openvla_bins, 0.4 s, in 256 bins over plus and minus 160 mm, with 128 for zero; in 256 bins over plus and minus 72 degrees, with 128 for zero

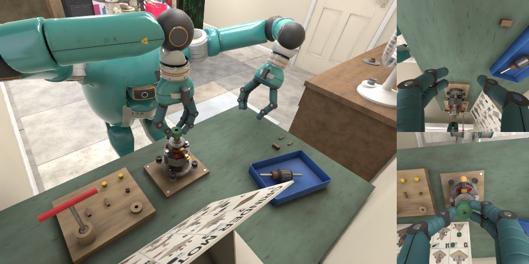R -57 -7 558, -6 76 65, 79 -36 49, 19, tips 0 -18 145, 12 18 146, -12 18 146. L 172 -71 712, -38 85 37, 64 53 -56, 49, tips 0 34 146, 12 -33 147, -12 -33 147. Base. Camera 526, 7 -76 -65

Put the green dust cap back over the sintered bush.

128 140 138 128 128 128 9 128 128 128 128 128 128 128 128 128 128 128 128 128 128 128 101 128 128 128 128 128 128 128 128 128 128 128 128
